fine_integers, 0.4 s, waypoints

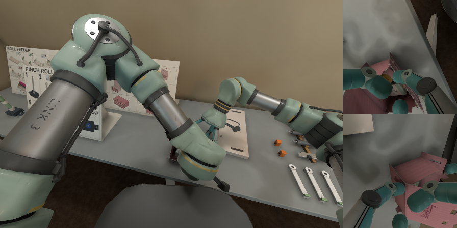R 448 -101 59, -34 40 -85, -56 64 53, 10, tips 0 -1 146, 17 9 108, -17 10 108. L 341 -66 54, 37 -7 -93, -91 17 -38, 12, tips 0 -3 145, 17 -10 108, -16 -9 109. Base. Head 3 42. Camera 108 3 514, 74 4 -67, 5 -100 0
44850,-10051,5907,10057,-26690,-7669,980,0,-52,14606,1652,918,10824,-1661,980,10816,34104,-6567,5433,-18290,22072,-4330,1163,0,-343,14465,1661,-963,10797,-1649,-908,10864,0,0,0,506,7338

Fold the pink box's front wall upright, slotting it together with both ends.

44724,-9999,5742,10046,-26641,-7680,976,0,41,14668,1656,931,10878,-1657,967,10882,35677,-6926,5108,-17884,21576,-5159,1293,0,-538,14285,1668,-972,10789,-1659,-911,10856,4,6,1,497,7337
